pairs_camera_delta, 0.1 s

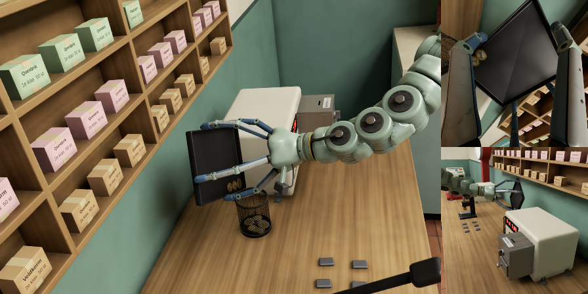R 3 22 972, -84 10 53, -14 -99 -3, 169, tips 0 -95 192, 109 -36 186, 51 71 191, -52 72 192, -103 -33 189. Camera 717, -16 -86 -49

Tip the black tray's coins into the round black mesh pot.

position x=+2 y=+4 z=-3 rotation rx=+4.0 ry=-0.8 rz=-1.0 grip=-15 thumb thumb_x=+2 thumb_y=+39 thumb_z=+4 index index_x=-7 index_y=+2 index_z=+4 middle middle_x=-7 middle_y=-31 middle_z=+3 ring ring_x=+9 ring_y=-18 ring_z=+3 little little_x=+0 little_y=+0 little_z=+0
